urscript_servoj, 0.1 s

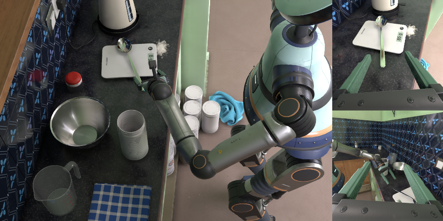R joints 0 65 41 98 -36 85 -46, 363 -355 1231, 37 93 -7, 93 -37 -4, 80. L joints 60 24 -72 91 -112 40 -4, 520 -80 930, 33 -75 -57, -90 -43 4, 80. Torso joints 354. Camera 300 1038 2337, 8 -57 -82, -99 -10 -3
servoj([-0.0033, 1.1375, 0.7222, 1.7081, -0.6234, 1.4822, -0.8076]) # right
rq_move(0) # right
servoj([1.0457, 0.4138, -1.2587, 1.5846, -1.9504, 0.6955, -0.0720]) # left
rq_move(0) # left
set_torso([0.354])

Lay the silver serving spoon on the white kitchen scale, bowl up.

halt
